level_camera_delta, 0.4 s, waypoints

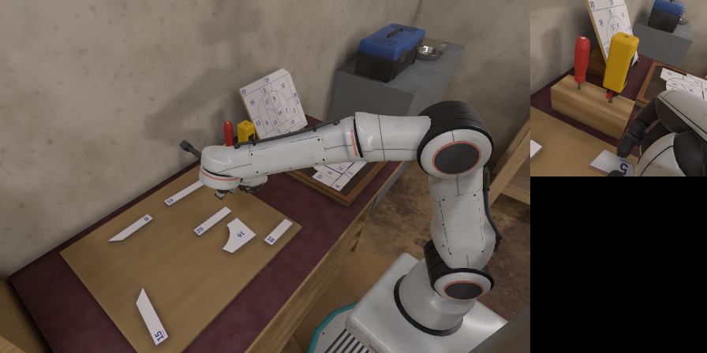R -100 645 653, -30 93 21, 59 1 81, 9, tips 25 46 155, 25 89 157, 9 64 89, -14 61 80, -31 59 72. Base. Camera 744, 1 67 74, 100 -1 0

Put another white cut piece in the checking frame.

R603487564500553499491t501513494i502488494m500500500r500500500l501500500 B500500500
